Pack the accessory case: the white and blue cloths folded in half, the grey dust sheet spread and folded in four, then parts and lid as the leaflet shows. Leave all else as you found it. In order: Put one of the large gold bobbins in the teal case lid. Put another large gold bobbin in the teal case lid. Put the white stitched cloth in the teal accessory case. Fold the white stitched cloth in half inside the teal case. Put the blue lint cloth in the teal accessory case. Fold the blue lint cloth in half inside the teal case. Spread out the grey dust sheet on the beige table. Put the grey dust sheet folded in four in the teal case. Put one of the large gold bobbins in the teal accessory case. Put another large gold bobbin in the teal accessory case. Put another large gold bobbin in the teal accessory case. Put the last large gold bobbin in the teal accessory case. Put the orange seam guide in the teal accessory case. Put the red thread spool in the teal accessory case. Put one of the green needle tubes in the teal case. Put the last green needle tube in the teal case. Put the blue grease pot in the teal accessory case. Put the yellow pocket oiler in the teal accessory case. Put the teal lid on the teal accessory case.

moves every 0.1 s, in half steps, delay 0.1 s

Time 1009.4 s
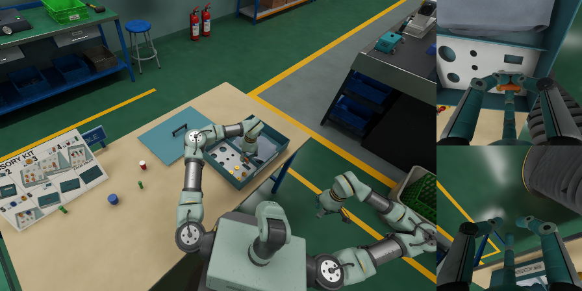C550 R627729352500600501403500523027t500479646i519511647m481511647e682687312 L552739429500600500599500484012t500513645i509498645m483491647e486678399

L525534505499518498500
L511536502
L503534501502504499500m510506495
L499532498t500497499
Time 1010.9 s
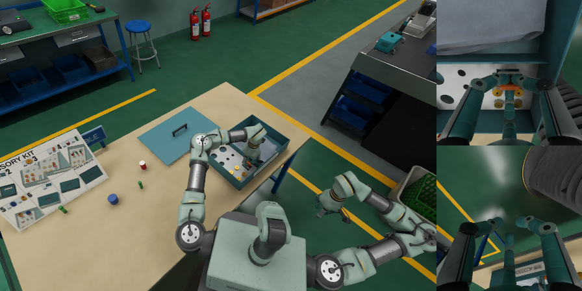C550 R627729352500600501403500523027t500479646i519511647m481511647e682687312 L556750430500600500596500473011t500513645i509497645m483491647e492685400

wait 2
L499496498498500501500
hold
L497498499497500502500
L496500500495500503500
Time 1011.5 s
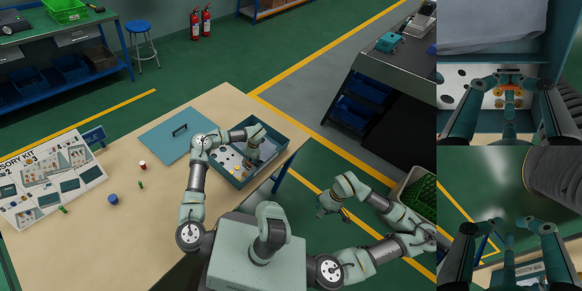C550 R627729352500600501403500523027t500479646i519511647m481511647e682687312 L556750430500600500596500473011t500513645i509497645m483491647e492685400

L496502500494500506500
L497502499
L498502501496500505500
L497502499496500505500
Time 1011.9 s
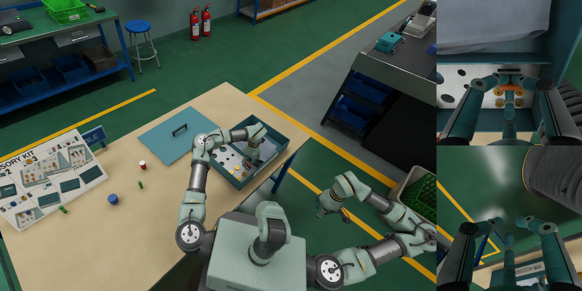C550 R627729352500600501403500523027t500479646i519511647m481511647e682687312 L556750430497600497596502473011t500513645i509497645m483491647e495685400

L496504500
L497504499
L497504499
L499504498
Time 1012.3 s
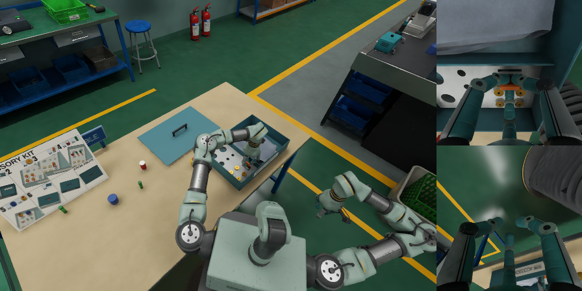C550 R627729352500600501403500523027t500479646i519511647m481511647e682687312 L556751430495600495596504473011t500513645i509497645m483491647e497685400

L499504498
L498504497
L498506497
L496506498
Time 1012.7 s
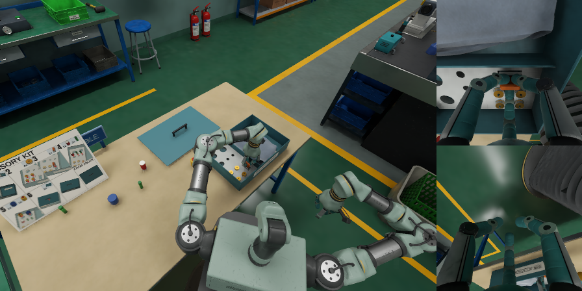C550 R627729352500600501403500523027t500479646i519511647m481511647e682687312 L556752431495600495596504473011t500513645i509497645m483491647e497686400

L496508498
hold
hold
Li493497498
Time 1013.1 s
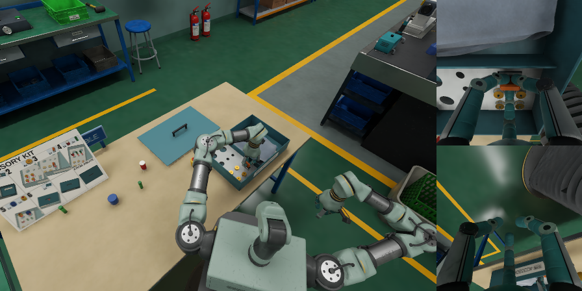C550 R627729352500600501403500523027t500479646i519511647m481511647e682687312 L556753431495600495596504473011t500513645i509498645m483491646e497686400

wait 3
L498502497
L499498498
L499496498
hold
L496496498501500497500
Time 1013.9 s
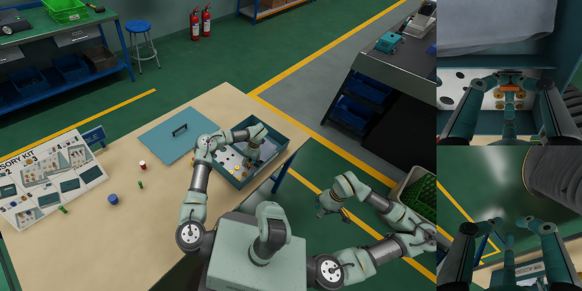C550 R627729352500600501403500523027t500479646i519511647m481511647e682687312 L556753431495600495596504473011t500513645i509497645m483491647e497686400

L496496498502500496500
hold
L496498498t500498499i495501498m511505496
L496500498502500499500
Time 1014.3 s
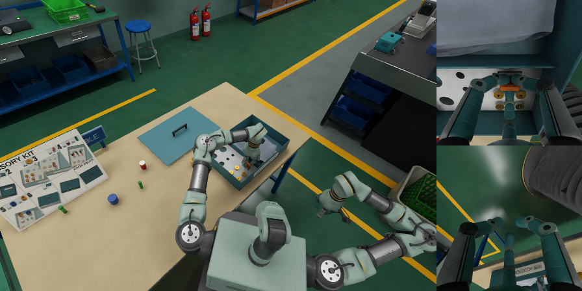C550 R627729352500600501403500523027t500479646i519511647m481511647e682687312 L556753431496600496596503473011t500513645i508497645m483491647e496686400

hold
L496502498
L496504498
L496506498
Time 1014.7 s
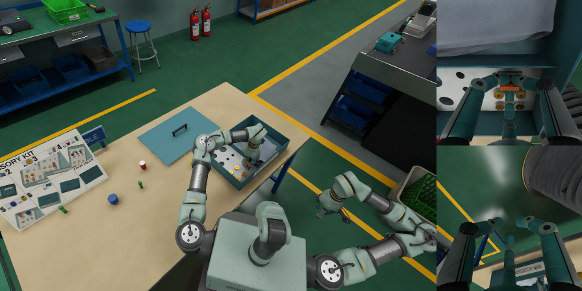C550 R627729352500600501403500523027t500479646i519511647m481511647e682687312 L556753431496600496596503473011t500513645i509498645m483491647e496686400

hold
L496506498
hold
Li494498498m510506496
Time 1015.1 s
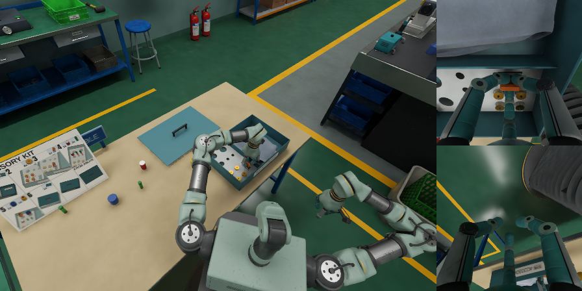C550 R627729352500600501403500523027t500479646i519511647m481511647e682687312 L556753431496600497596503473011t500513645i509499644m484491647e496686400

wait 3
L498500497
L498498497
L498496497
L496496498
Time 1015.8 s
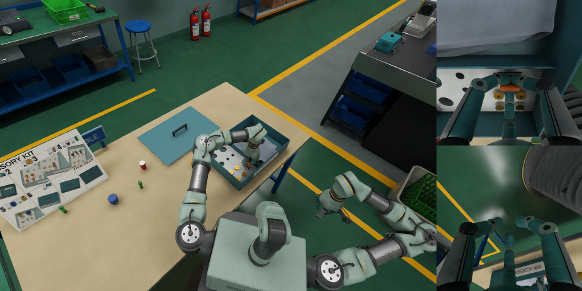C550 R627729352500600501403500523027t500479646i519511647m481511647e682687312 L556753431496600496596503473011t500513645i508499644m483491647e496686400

L497496499
hold
Li495497499m510507495
hold
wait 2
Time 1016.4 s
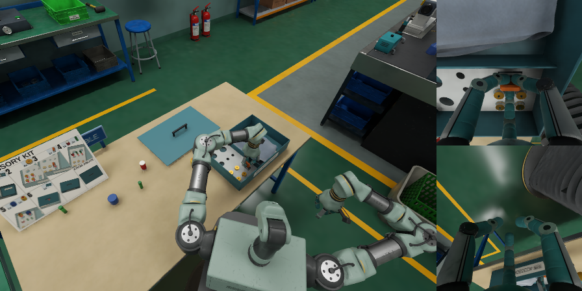C550 R627729352500600501403500523027t500479646i519511647m481511647e682687312 L556753431496600496596503473011t500513645i508498644m483491647e496686400

hold
L500496500500498500500
hold
Li495500498m511505495
L497496499502498499500
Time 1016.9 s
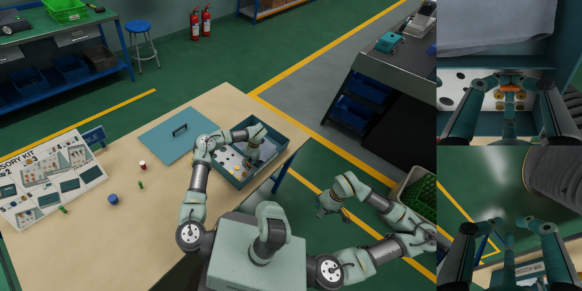C550 R627729352500600501403500523027t500479646i519511647m481511647e682687312 L556753431496600496596503473011t500513645i508498644m483491647e496686400

L497496499
hold
hold
L499498498i495499498m511506495
hold
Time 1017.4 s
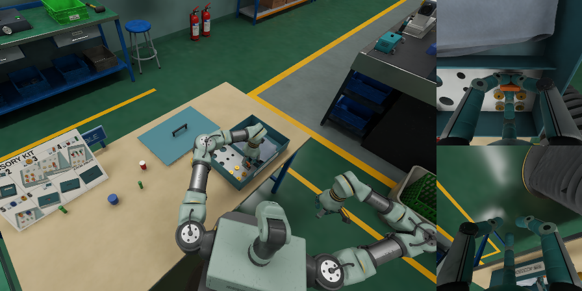C550 R627729352500600501403500523027t500479646i519511647m481511647e682687312 L556753431497600497597503474011t500513645i508499644m483491647e496686400

L498500497
L498500497
hold
L496500498
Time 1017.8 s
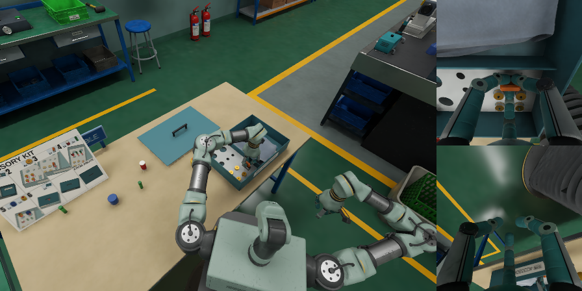C550 R627729352500600501403500523027t500479646i519511647m481511647e682687312 L556753431496600497597503474011t500513645i508499644m483491647e496686400

hold
hold
hold
L498498497m510507495
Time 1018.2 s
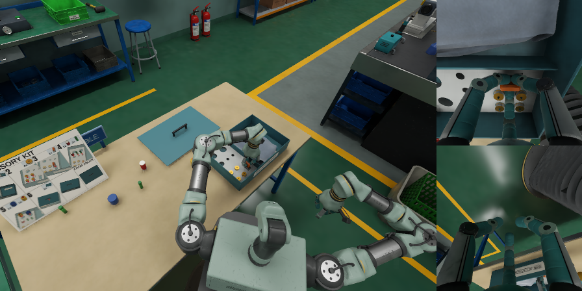C550 R627729352500600501403500523027t500479646i519511647m481511647e682687312 L556753431497600497597503474011t500513645i508499644m483491647e496687400

hold
hold
L496498498i495498498
hold
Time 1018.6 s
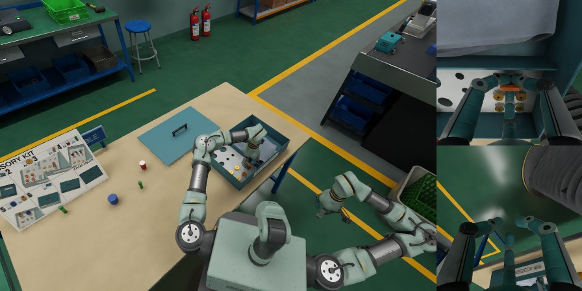C550 R627729352500600501403500523027t500479646i519511647m481511647e682687312 L556754431497600497597503474011t500513645i508499644m483491647e496687400

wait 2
L499498498
L499500498
L498502497
L498504497
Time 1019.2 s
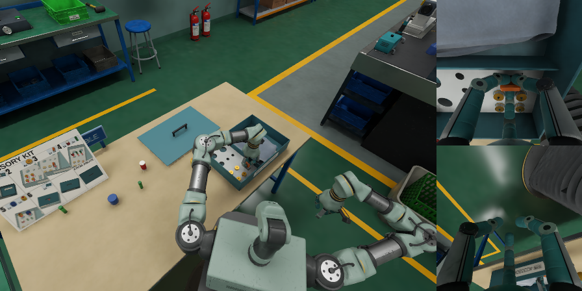C550 R627729352500600501403500523027t500479646i519511647m481511647e682687312 L556754431497600497597503474011t500513645i508499644m483491647e495687400

L498504497
L497506499
L497506499
L496506498
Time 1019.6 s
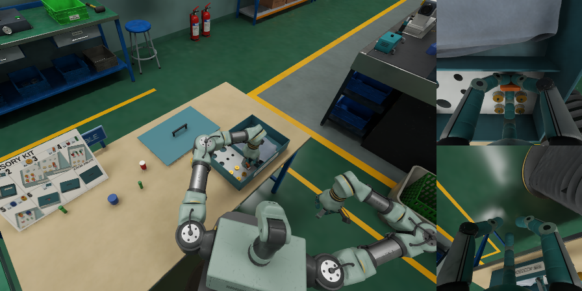C550 R627729352500600501403500523027t500479646i519511647m481511647e682687312 L556755431497600497597503474011t500513645i508499644m483491647e495688400

L498504497
L498504497
L498504497
L499506498
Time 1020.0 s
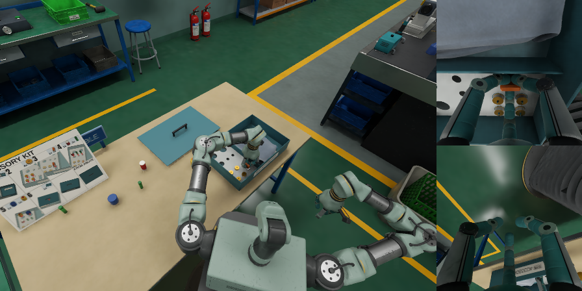C550 R627729352500600501403500523027t500479646i519511647m481511647e682687312 L556756431497600497597503474011t500513645i508499644m483491647e495688400

hold
L499502498
Li495497499
hold
hold
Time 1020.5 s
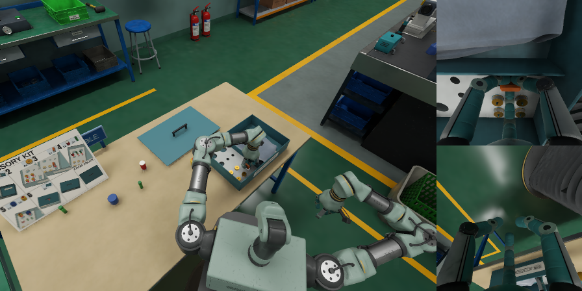C550 R627729352500600501403500523027t500479646i519511647m481511647e682687312 L556757431497600497597503474011t500513645i508499644m482491647e496689400

Lt500499499i498499499m505503497
Lt500501500i500501500m500501500
Lt500502500i501499500m499499500
L496500498t500503500i502498500m498499500
Lt500504500i503497500m496498500
Li503497500
Li503498500m496498501
Li501499500m496498501
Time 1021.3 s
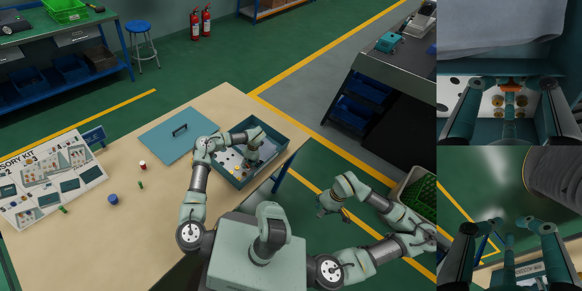C550 R627729352500600501403500523027t500479646i519511647m481511647e682687312 L556758431496600497597503474018t500517645i511497644m481490646e496689400

Lm496498501
Lm496498501
L498496497m496498501
L498496497501500497500
L497496495504498495500
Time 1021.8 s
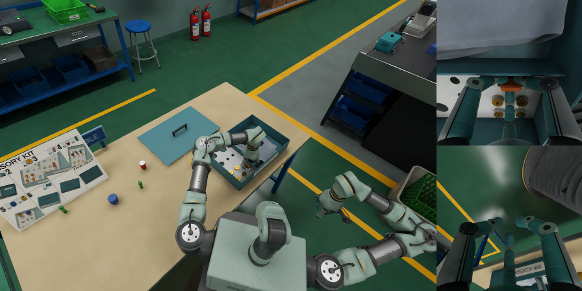C550 R627729352500600501403500523027t500479646i519511647m481511647e682687312 L556757431496600497597503474021t500518645i513496644m478489647e496689400

L495494496506498494500m498499501
L495492496m499499501
L495484496502500496500t500499500
L496476498503500498500m501500500
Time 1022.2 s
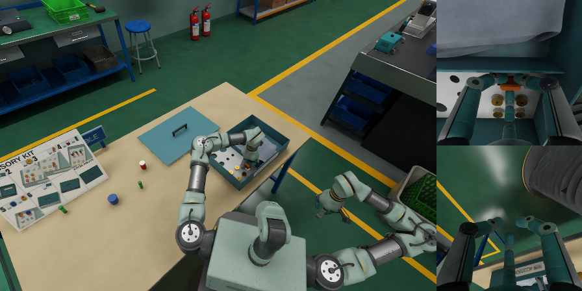C550 R627729352500600501403500523027t500479646i519511647m481511647e682687312 L555757431499600499597501475023t500518645i513496644m476487648e493689400

L496468498m503502499
L498464497
L498462497m503502500
L498464497t500502501i503497501m502501500
